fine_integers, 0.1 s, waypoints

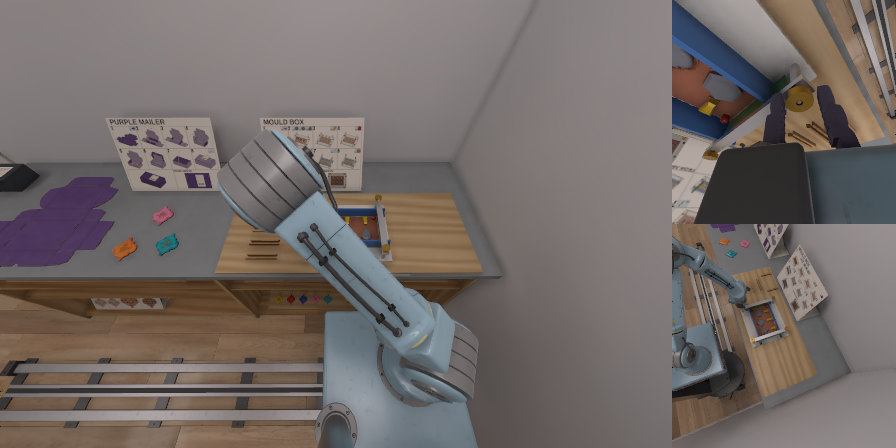R 403 252 91, 0 0 -100, -86 51 0, 33. Base. Head 0 54. Camera 13 184 741, 59 0 -81, 0 -100 0
40250,25177,9089,15486,-27330,-20,3319,0,0,0,-31,9423

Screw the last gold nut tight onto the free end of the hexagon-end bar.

40453,25977,9089,21735,-22675,-18,3319,0,-31,0,-84,9414
